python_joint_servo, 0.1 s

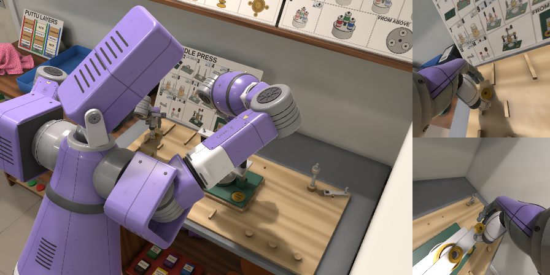R joints 136 30 -121 108 82 -95 140, 491 -179 231, 0 0 -100, 37 -93 0, 30, tips 15 24 125, 24 69 126, 6 70 125, -11 43 56. L joints 98 47 -105 96 37 -64 95, 561 236 50, 1 0 -100, -91 -41 0, 54, tips 15 -12 125, 23 -81 126, 7 -81 126, -10 -41 66. Torso joints 473. Base. Camera -414 -585 1100, 65 39 -65, 52 -85 1
right.servo_j([2.379, 0.526, -2.118, 1.879, 1.435, -1.664, 2.441])
right.gripper.move(0.030)
right.move_thumb(0.015, 0.024, 0.125)
right.move_index(0.024, 0.069, 0.126)
right.move_middle(0.006, 0.070, 0.125)
right.move_ring(-0.011, 0.043, 0.056)
left.servo_j([1.715, 0.815, -1.839, 1.677, 0.645, -1.114, 1.655])
left.gripper.move(0.054)
left.move_thumb(0.015, -0.012, 0.125)
left.move_index(0.023, -0.081, 0.126)
left.move_middle(0.007, -0.081, 0.126)
left.move_ring(-0.010, -0.041, 0.066)
torso.move(0.473)
base.move(0.000, 0.000, 0.000)

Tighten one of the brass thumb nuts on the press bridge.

right.servo_j([2.441, 0.680, -2.155, 2.071, 1.212, -1.451, 2.075])
right.gripper.move(0.031)
right.move_middle(0.006, 0.069, 0.125)
right.move_ring(-0.011, 0.042, 0.058)
left.servo_j([1.719, 0.817, -1.838, 1.682, 0.646, -1.118, 1.655])
torso.move(0.471)
